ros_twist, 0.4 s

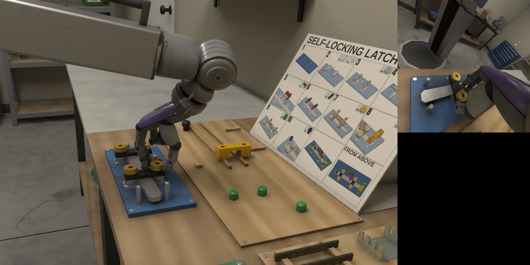R 379 547 45, 1 1 -100, -95 -30 -1, 29, tips 15 25 122, 24 70 123, 6 69 123, -9 31 78, -18 32 70. Base. Camera 919 89 376, -64 68 -35, 72 69 3

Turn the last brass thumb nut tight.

twist: {linear: {x: -0.002, y: -0.001, z: 0.001}, angular: {x: -0.01, y: 0.00, z: 0.61}}
gripper: {position: 0.017}
thumb: {thumb_x: 0.000, thumb_y: 0.012, thumb_z: 0.000}
index: {index_x: 0.000, index_y: -0.019, index_z: 0.000}
middle: {middle_x: 0.000, middle_y: -0.020, middle_z: 0.000}
ring: {ring_x: 0.000, ring_y: 0.000, ring_z: 0.000}
little: {little_x: 0.000, little_y: 0.000, little_z: 0.000}
cmd_vel: {linear: {x: 0.000, y: 0.000}, angular: {z: 0.000}}
